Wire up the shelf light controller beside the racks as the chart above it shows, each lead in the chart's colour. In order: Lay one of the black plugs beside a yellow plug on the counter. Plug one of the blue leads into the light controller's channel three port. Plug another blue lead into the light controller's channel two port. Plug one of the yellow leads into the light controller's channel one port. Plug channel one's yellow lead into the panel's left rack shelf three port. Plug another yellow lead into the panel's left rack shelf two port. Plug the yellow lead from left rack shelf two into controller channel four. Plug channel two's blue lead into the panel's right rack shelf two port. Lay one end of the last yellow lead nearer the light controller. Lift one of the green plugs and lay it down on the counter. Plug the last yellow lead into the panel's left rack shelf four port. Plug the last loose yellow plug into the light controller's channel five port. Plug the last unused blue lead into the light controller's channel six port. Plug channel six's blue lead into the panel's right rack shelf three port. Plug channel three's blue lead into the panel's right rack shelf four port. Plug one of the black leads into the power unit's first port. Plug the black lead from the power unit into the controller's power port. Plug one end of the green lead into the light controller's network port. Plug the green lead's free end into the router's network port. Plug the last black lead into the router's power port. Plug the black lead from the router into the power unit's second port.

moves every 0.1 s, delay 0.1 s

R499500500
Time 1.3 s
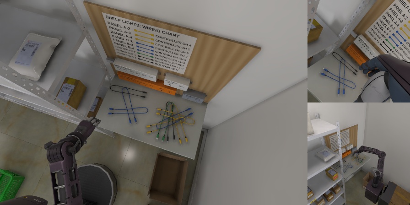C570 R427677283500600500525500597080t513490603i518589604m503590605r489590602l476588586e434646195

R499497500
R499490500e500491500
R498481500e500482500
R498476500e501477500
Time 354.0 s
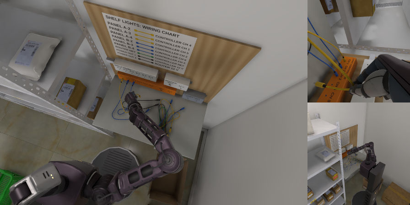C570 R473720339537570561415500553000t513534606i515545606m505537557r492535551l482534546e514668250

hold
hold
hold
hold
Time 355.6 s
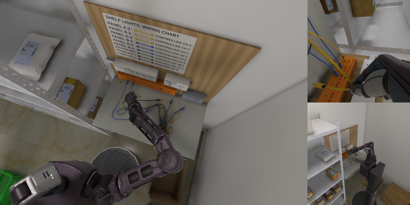C570 R473720339537570561415500553000t513534606i515545606m505537557r492535551l482534546e514668250

R500507503
R503516507
R505525511
R506530513
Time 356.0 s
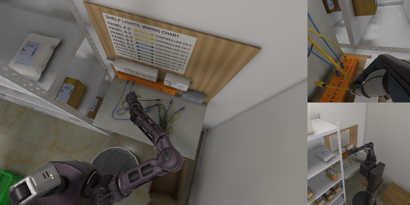C570 R474724340537570560415500553000t513534606i515545606m505537557r492535551l482534546e514670251

R505533512
R504534509
R499534502
R494533494
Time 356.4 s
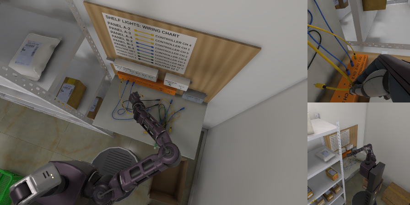C570 R476737345537571560415500553000t513534606i515545606m505537557r492535551l482534546e514679255

R489530486
R485527481
R482525479
R481524478
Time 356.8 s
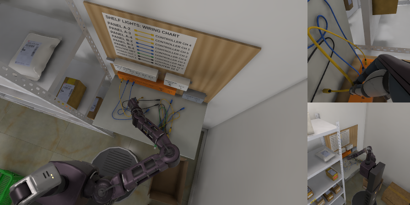C570 R472749339537570560415500553000t513534606i515545606m505537557r492535551l482534546e515691255

R482525479
R483526479e499522497
R484527480
R484528481
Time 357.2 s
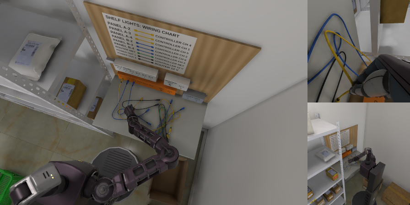C570 R465760331537570561415500553000t513534606i515545606m505537557r492535551l482534546e515701253

R484530482
R485529483
R489525487
R492519491
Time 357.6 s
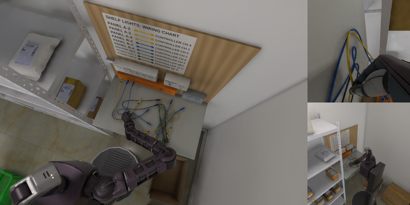C570 R459771325537570561415499553000t513534606i515545606m505537557r492535551l482534546e514711252

R496511496
hold
hold
hold
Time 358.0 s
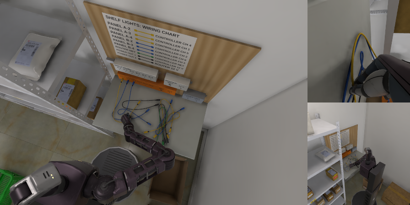C570 R458775323537570561415500553000t513534606i515545606m505537557r492535551l482534546e513716252

hold
R496499496
R493500491
R491501489
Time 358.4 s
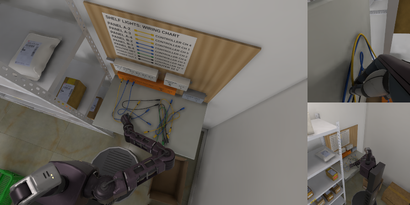C570 R457775322537570561415500553000t513534606i515545606m505537557r492535551l482534546e513716252

R491502490
R494502494
hold
hold
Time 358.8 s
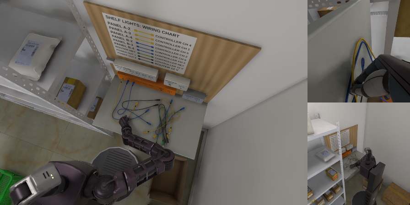C570 R455776319537570561415500553000t513534606i515545606m505537557r492535551l482534546e512718251

hold
hold
hold
hold
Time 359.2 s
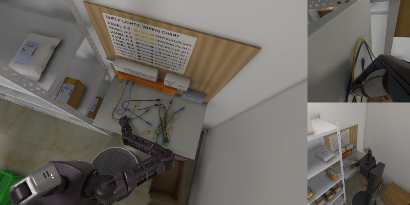C570 R455776319537570561415500553000t513534606i515545606m505537557r492535551l482534546e512718251

Ri500491497
Rt500505498i500496498m500500502r500499501l500500501
Rt500495500i499505500m500500504r500500502
Rt500489499i498513500m500500505l500500501
